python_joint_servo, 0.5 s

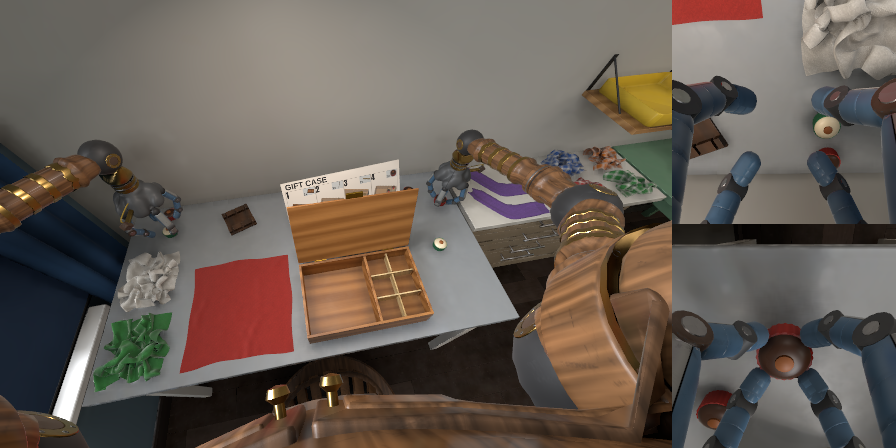R joints 60 67 -98 60 74 -72 -130, 721 -584 55, 0 0 -100, -70 72 0, 44, tips 0 -32 178, 32 0 179, 0 32 178, -32 0 179. L joints 62 79 -101 89 79 -79 -17, 696 449 188, 0 1 -100, -69 72 1, 70, tips 0 45 179, 44 0 179, 0 -45 178, -45 0 179. Torso joints 477. Base. Camera 108 -14 910, 55 -11 -83, -19 -98 0
right.servo_j([1.042, 1.177, -1.714, 1.049, 1.284, -1.251, -2.263])
right.gripper.move(0.044)
right.move_thumb(0.000, -0.032, 0.178)
right.move_index(0.032, 0.000, 0.179)
right.move_middle(0.000, 0.032, 0.178)
right.move_ring(-0.032, 0.000, 0.179)
left.servo_j([1.088, 1.380, -1.769, 1.561, 1.373, -1.376, -0.293])
left.gripper.move(0.070)
left.move_thumb(0.000, 0.045, 0.179)
left.move_index(0.044, 0.000, 0.179)
left.move_middle(0.000, -0.045, 0.178)
left.move_ring(-0.045, 0.000, 0.179)
torso.move(0.477)
base.move(0.000, 0.000, 0.000)

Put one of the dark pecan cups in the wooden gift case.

right.servo_j([1.144, 1.238, -1.724, 1.257, 1.291, -1.323, -2.172])
right.gripper.move(0.029)
right.move_thumb(0.000, -0.024, 0.175)
right.move_index(0.021, 0.000, 0.173)
right.move_middle(0.000, 0.020, 0.173)
right.move_ring(-0.021, 0.000, 0.174)
left.move_index(0.045, 0.000, 0.179)
